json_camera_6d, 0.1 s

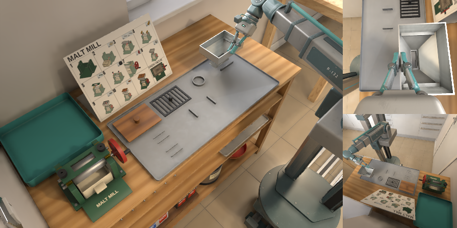R 264 -280 1233, -47 81 36, -66 -59 46, 2. Base. Camera 970, -1 -61 -79
{"arm": {"position": [0.264, -0.280, 1.233], "rotation": [-0.587, 0.019, -0.810, -0.661, -0.589, 0.465], "gripper": 0.002}, "base": [0.000, 0.000, 0.000]}

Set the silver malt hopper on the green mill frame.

{"arm": {"position": [0.208, -0.250, 1.187], "rotation": [-0.582, 0.016, -0.813, -0.661, -0.593, 0.461], "gripper": 0.000}, "base": [0.000, 0.000, 0.000]}
